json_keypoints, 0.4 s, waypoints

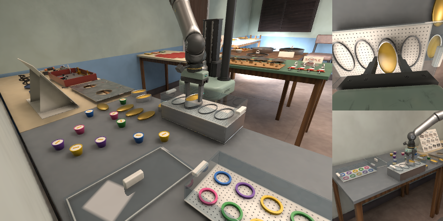R 439 268 114, -1 0 -100, 2 -100 0, 56. Base. Camera 1038 700 405, -63 -64 -43, -70 71 -4
{"arm": {"points": [439.6, 268.4, 234.1, 438.1, 306.3, 114.1, 439.3, 230.6, 114.0]}, "base": [0.0, 0.0, 0.000]}

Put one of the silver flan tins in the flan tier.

{"arm": {"points": [439.3, 267.4, 226.3, 437.9, 303.5, 106.3, 439.1, 231.3, 106.3]}}
